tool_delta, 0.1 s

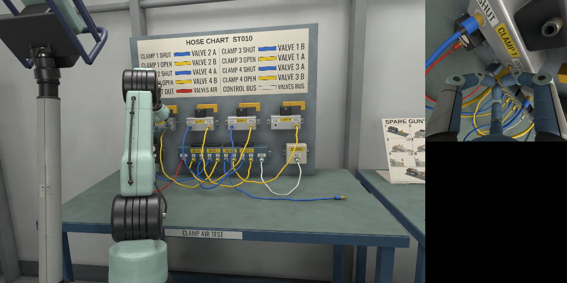R -230 207 1391, 15 78 61, 94 -31 17, 9, tips 0 -11 132, 15 8 130, -8 6 133. Base. Camera 463, -1 19 98, 100 4 0

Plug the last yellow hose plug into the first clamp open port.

R505503503499503500491t500503498i500500500m504497497
